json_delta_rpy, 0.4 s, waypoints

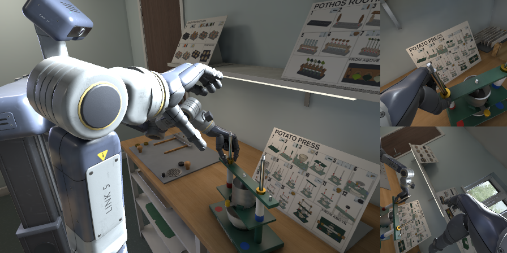R 321 -360 539, 67 23 -71, 36 73 58, 96, tips 15 -12 123, 21 106 124, 4 106 125, -13 107 122, -28 104 102. L 530 -33 234, 3 -36 -93, -100 -5 -1, 10, tips 16 -29 124, 16 -65 125, 7 -45 63, -10 -43 56, -22 -42 51. Base. Camera 192 -739 675, 25 90 -37, 96 -28 -6

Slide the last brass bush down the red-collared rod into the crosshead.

{"right": {"position": {"x": 0.1, "y": -0.2, "z": -0.1}, "rotation": {"roll": -0.1, "pitch": 0.5, "yaw": -0.5}}, "left": {"position": {"x": 1.1, "y": 1.5, "z": -0.5}, "rotation": {"roll": 0.1, "pitch": 0.0, "yaw": 0.0}, "grip": 0.00, "thumb": {"thumb_x": 1.0, "thumb_y": -14.1, "thumb_z": -4.1}, "index": {"index_x": 1.8, "index_y": 13.5, "index_z": -4.4}, "middle": {"middle_x": 0.0, "middle_y": 0.0, "middle_z": -0.1}, "ring": {"ring_x": -0.1, "ring_y": -0.2, "ring_z": -0.2}, "little": {"little_x": 0.6, "little_y": 0.4, "little_z": 0.1}}, "base": {"forward": 0.1, "left": 0.0, "turn_left": 0.0}}
